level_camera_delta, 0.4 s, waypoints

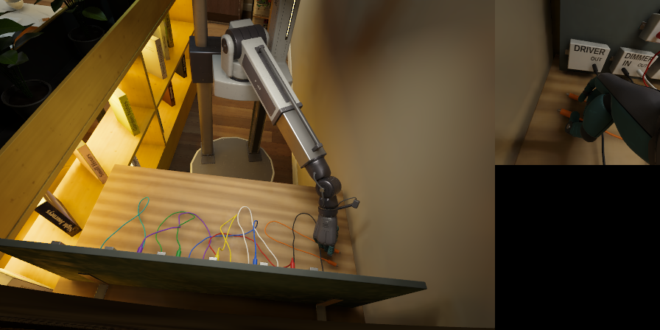R 394 863 279, 43 88 -19, -40 0 -91, 8, tips 18 28 104, 18 67 105, 6 36 87, -8 31 78, -18 32 70. Base. Camera 899, 8 81 58, 100 -9 0

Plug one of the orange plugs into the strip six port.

R514534494500499500499t500500500i499500501m500500500r500500500l500501500 B500500500
